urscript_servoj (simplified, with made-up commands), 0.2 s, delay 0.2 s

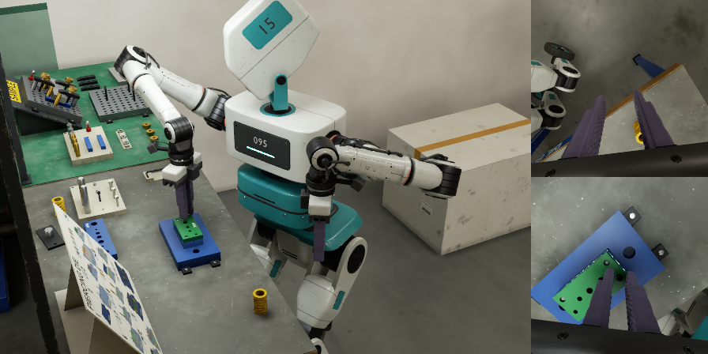R joints 135 31 -119 123 -58 70 153, 340 -117 930, 0 0 -100, -98 -22 0, 17. L joints 139 72 -111 114 114 -108 -14, 350 350 1018, 0 0 -100, 84 55 1, 39. Torso joints 273. Base. Camera 1433 1108 1994, -66 -56 -51, -64 77 -2
right: servoj([2.3541, 0.5484, -2.0849, 2.1391, -1.0186, 1.2170, 2.6660])
right: rq_move(221)
left: servoj([2.4230, 1.2567, -1.9309, 1.9937, 1.9892, -1.8778, -0.2373])
left: rq_move(176)
set_torso([0.273])
set_base([0.000, 0.000, 0.0000])

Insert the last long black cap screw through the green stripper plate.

right: servoj([2.3523, 0.7131, -2.0528, 2.1467, -1.0461, 1.3455, 2.2727])
right: rq_move(203)
set_base([0.000, 0.000, -0.0003])
